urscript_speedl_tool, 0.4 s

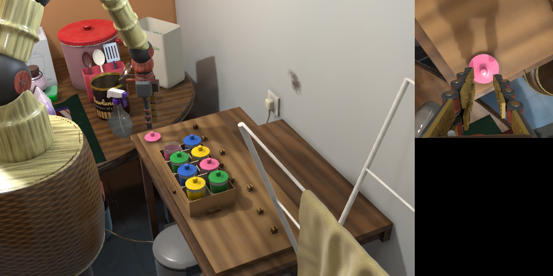R -262 987 1599, 0 100 0, -9 0 -100, 29. Base. Camera 1085, -3 56 83, 100 5 0

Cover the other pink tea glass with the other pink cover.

speedl(in_tool([0.001, -0.001, 0.090, 0.00, 0.00, 0.00]), a=5)
rq_move(199)
set_base([0.000, 0.000, 0.000])
